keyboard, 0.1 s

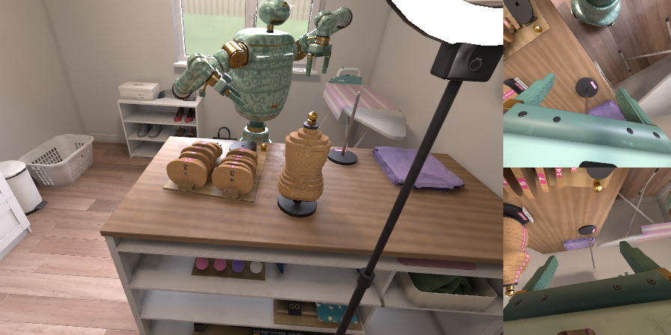R -37 342 1084, 77 63 12, -16 1 99, 110. L 321 257 1283, 0 100 0, 78 0 63, 110. Base. Camera 1443, 2 53 85, 100 -5 0

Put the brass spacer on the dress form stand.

R> a24 f16 k1 e3 l1
